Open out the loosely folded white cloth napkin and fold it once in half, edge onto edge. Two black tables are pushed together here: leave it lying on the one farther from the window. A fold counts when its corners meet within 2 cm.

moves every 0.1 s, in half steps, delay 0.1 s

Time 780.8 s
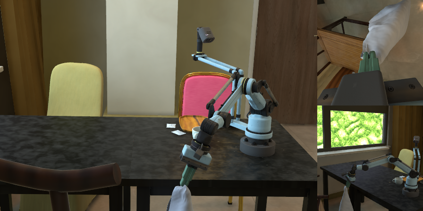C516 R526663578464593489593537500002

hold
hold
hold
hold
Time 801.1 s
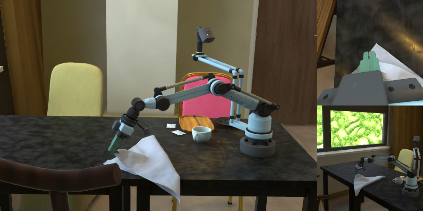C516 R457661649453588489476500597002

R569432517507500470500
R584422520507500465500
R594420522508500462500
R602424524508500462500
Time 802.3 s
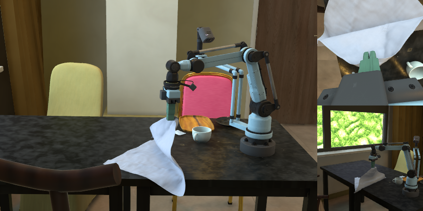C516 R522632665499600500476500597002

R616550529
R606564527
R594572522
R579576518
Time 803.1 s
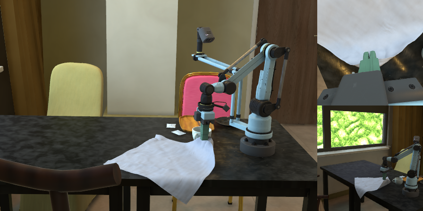C516 R555659673500600500476500597002

R523546506
R513526503
hold
hold
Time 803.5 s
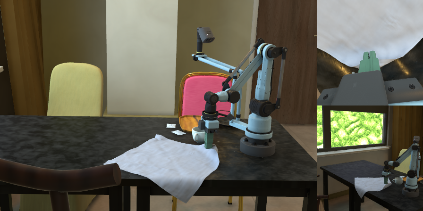C516 R558666674500600500477500597002

hold
hold
hold
R511502504
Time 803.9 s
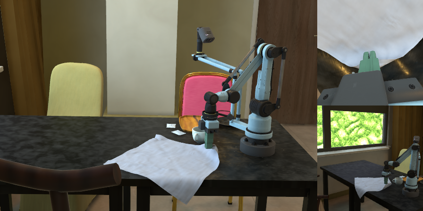C516 R558666674500600500477500597002

R523504506500500500540
R521500505500500500540
R508496503500500500540
R500494500500500500540
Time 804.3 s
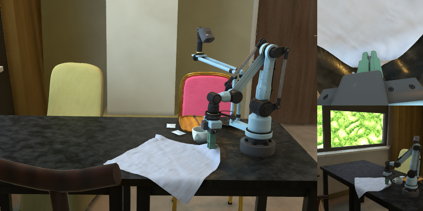C516 R561666675500600500477500597013

R500494500
R497486499500502500500
R495476498500506500500
R487452497500512500500
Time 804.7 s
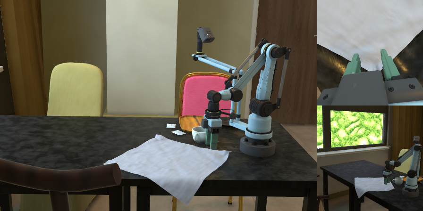C516 R561663675500600500477500597046

R476432492500520500500
R452430475500526500500
R424446456500530500500
R405478441500532500500
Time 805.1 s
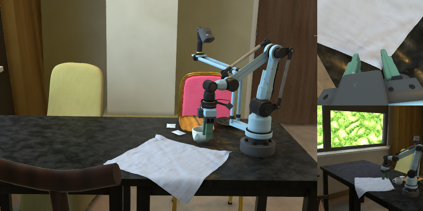C516 R554651671500600500492500600046

R399508433500532500500
R397524429498532501500
R396530427498532501500
R394530428498532501500
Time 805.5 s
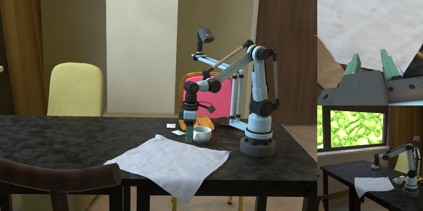C516 R531653656501600500518500598046

R394530428501532502500
R395530430501532502500
R397530429499532503500
R404528434498530501500
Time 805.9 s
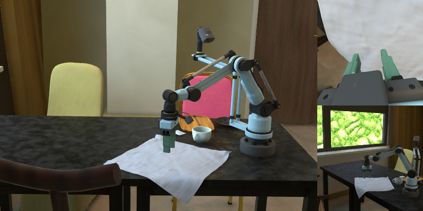C516 R510659642500600501539499592046

R414524441498528501500
R434518455498522501500
R454514467499514503500
R474508484
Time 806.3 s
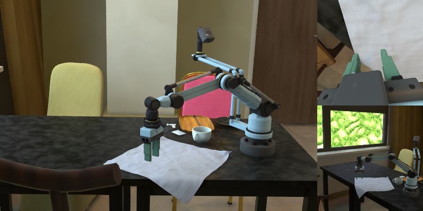C516 R497662633501600500553499585046

hold
R497500499
hold
hold
R502518499
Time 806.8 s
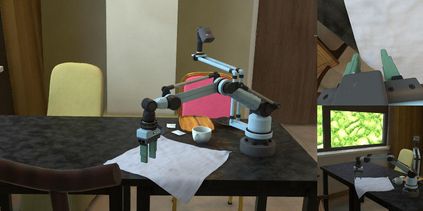C516 R494663631500600500554500584046

R501536497
R500550496
R500554496
R501548497
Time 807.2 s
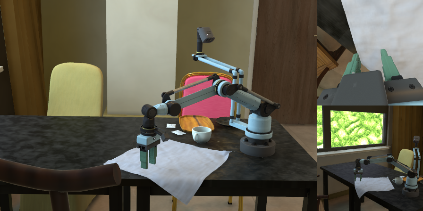C516 R494672630500600500554500584046

R501534497
R500524500
R500518500
R500512500
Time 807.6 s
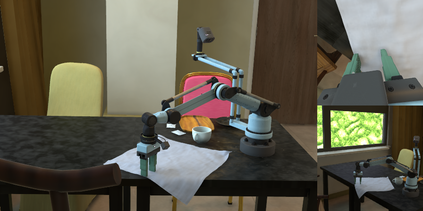C516 R495677630500600500554500584046

hold
R500504500500500500490
R500504500500500500490
R500504500500500500490
hold
R500504500500500500490
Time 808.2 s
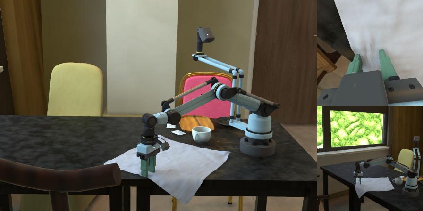C516 R495678630500600500554500584036

R500504500500500500490
R500504500500500500490
R500504500500500500490
R500504500500500500490
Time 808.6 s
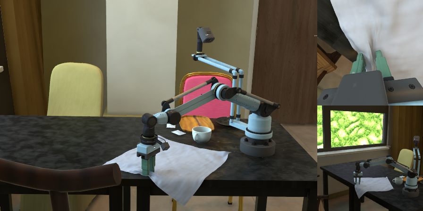C516 R495678630500600500554500584027

R500504500500500500490
R500504500500500500490
R500504500500500500491
R500504500500500500492
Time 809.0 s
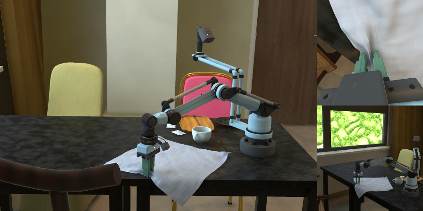C516 R495678630499600500554500584017

hold
R500504500502500499495
hold
hold
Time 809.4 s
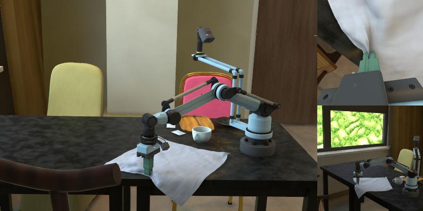C516 R494678630500600500554500584002

hold
R503496505
R508480512
R513458521
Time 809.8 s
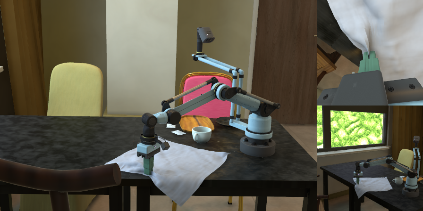C516 R495677631500600500554500584002

R520440530
R526434543493500504500
R532438551482500509500
R536444558474502515500
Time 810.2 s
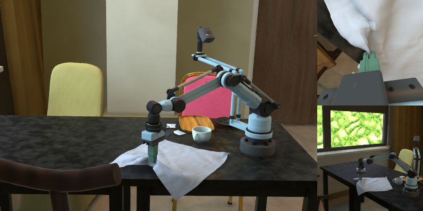C516 R499665638498600497554504584002

R540454561471502519500
R543462568478500514500
R549470574496500502500
R550480576512500492500
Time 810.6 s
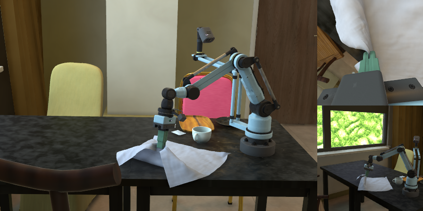C516 R508656651487597480553523582002

R551494578519500488500
R547510575519500488500
R543522568519500488500
R536526558517500489500
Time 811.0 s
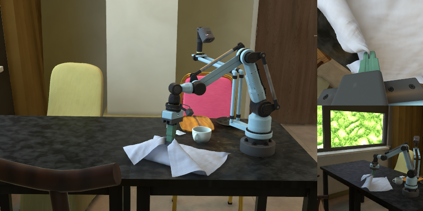C516 R518656666495600492554510584002

R529524544513500491500
R519518529508500494500
R509510513
hold
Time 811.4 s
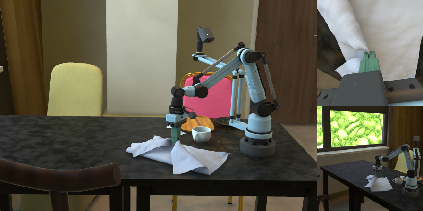C516 R523660674500600500554500584002

R500500500
hold
hold
hold
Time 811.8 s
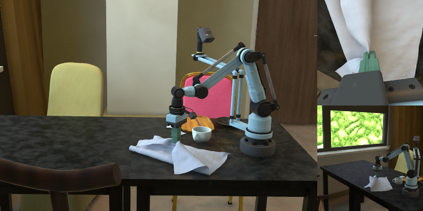C516 R523661674500600500554500584002

hold
hold
hold
hold
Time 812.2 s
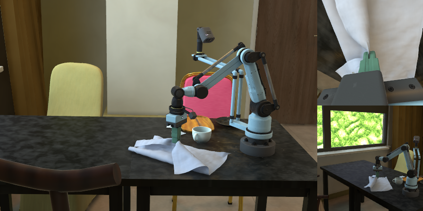C516 R523660674500600500554500584002

hold
hold
hold
R501500502
R508504516500498500500
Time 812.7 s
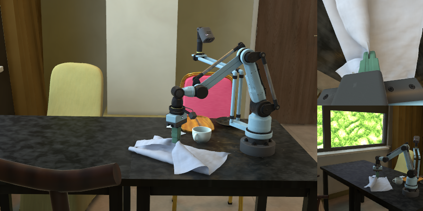C516 R523660674500600500554500584002

R517510534500494500500
R523516545500492500500
R524520548500492500500
R523520542500494500500
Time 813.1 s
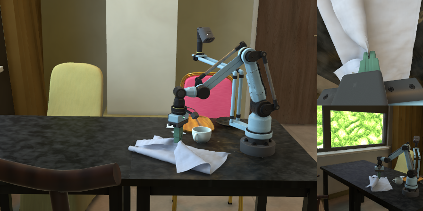C516 R526662680500600500551500586002

R518518531502494499500
R509512518
hold
hold
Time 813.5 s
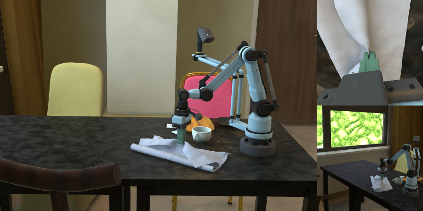C516 R529666687500600500548500588002

R500500500
hold
R504502504
R512504514
R514504520500500500540
R512502514500500500540
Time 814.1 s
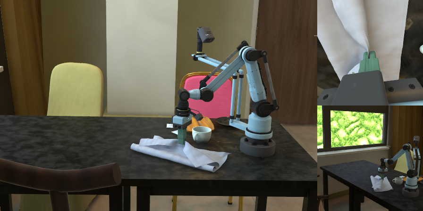C516 R530666688500600500548500588002

R506500508500500500540
R502498504500500500540
R501494502500500500540
R500490500500500500538
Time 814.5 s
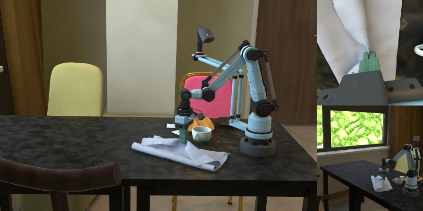C516 R532666690500600500548500588016

R500480500
R500462500
R500442500
R500424500
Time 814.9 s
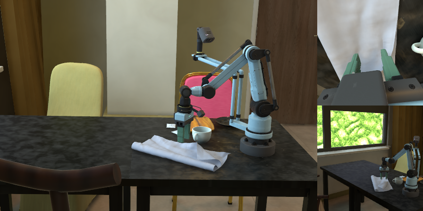C516 R532662690500600500548500588047

R500424500
R500440500
R500464500
R500484500
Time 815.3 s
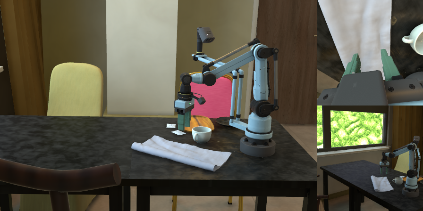C516 R532648690500600500548500588047

hold
hold
hold
R503486496500500500540
R504468494500500500540
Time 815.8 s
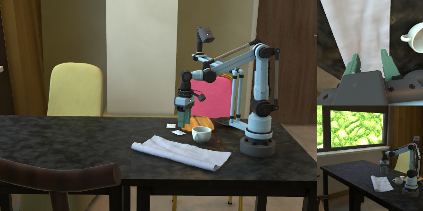C516 R532646690500600500548500588047

R506448490500500500540
R510434488500500500540
R511428486500500500540
R509430487
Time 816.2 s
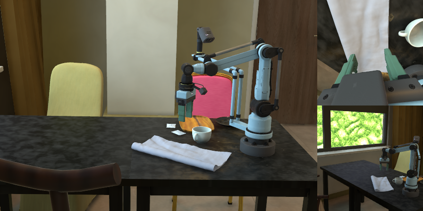C516 R533636688500600500548500588068

R506444490
R505458493
R503478496
hold
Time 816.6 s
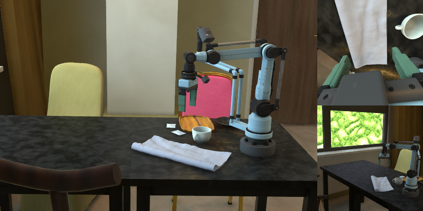C516 R535624686500600500548500588094

hold
hold
hold
hold
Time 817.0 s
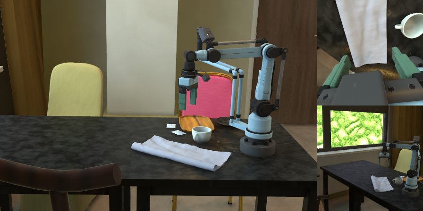C516 R535623686500600500548500588094

hold
hold
hold
hold
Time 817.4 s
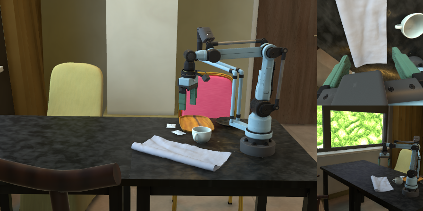C516 R535623686500600500548500588094

done
